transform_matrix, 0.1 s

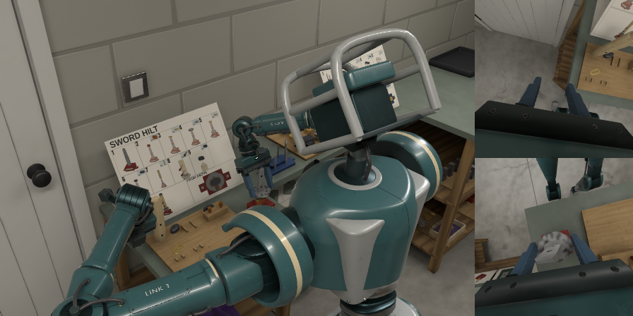R 474 -171 910, -43 1 -90, 3 100 0, 65. L 422 316 1005, 39 -1 -92, -2 -100 1, 48. Base. Camera -384 627 1791, 65 -53 -55, -64 -77 -1
right matrix: -0.903 0.026 -0.429 0.474 0.025 1.000 0.008 -0.171 0.429 -0.004 -0.903 0.910; gripper: 0.065
left matrix: 0.920 -0.019 0.391 0.422 -0.015 -1.000 -0.014 0.316 0.391 0.007 -0.920 1.005; gripper: 0.048
base: 0.000 0.000 0.000

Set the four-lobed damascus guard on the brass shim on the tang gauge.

right matrix: -0.903 0.026 -0.429 0.475 0.025 1.000 0.008 -0.171 0.429 -0.004 -0.903 0.892; gripper: 0.079
left matrix: 0.920 -0.020 0.390 0.422 -0.015 -1.000 -0.014 0.317 0.391 0.007 -0.921 1.005
